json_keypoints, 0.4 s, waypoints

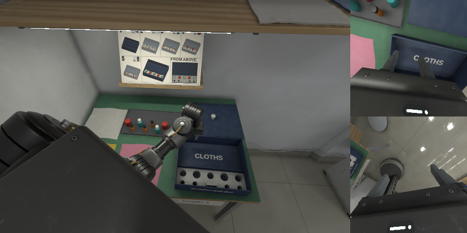R 438 -487 409, 0 0 -100, 0 -100 0, 110. L 519 270 120, 8 5 -100, 54 -84 0, 53. Base. Head 38 50. Camera 111 47 830, 51 39 -77, 61 -79 0
{"right": {"points": [437.6, -486.9, 529.3, 437.6, -421.8, 409.3, 437.6, -551.8, 409.2]}, "left": {"points": [509.4, 264.3, 239.9, 538.7, 239.4, 120.5, 499.6, 300.8, 120.3]}, "base": [0.0, 0.0, 0.000], "head": [0.662, 0.873]}

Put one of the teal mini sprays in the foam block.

{"right": {"points": [437.6, -487.0, 529.2, 437.7, -421.9, 409.2, 437.7, -551.9, 409.2]}, "left": {"points": [553.9, 350.8, 236.3, 583.1, 328.6, 117.0, 546.2, 386.7, 117.0]}, "base": [0.0, 0.0, -0.001]}
